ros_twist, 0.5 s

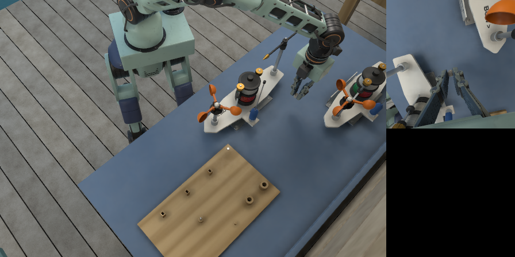R 393 437 111, 0 1 -100, 91 41 1, 13. Base. Camera 867 -96 1004, -45 15 -88, 31 95 0

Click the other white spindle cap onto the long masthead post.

twist: {linear: {x: -0.049, y: -0.009, z: 0.228}, angular: {x: 0.00, y: 0.00, z: 0.00}}
gripper: {position: 0.000}
cmd_vel: {linear: {x: 0.000, y: 0.000}, angular: {z: 0.000}}
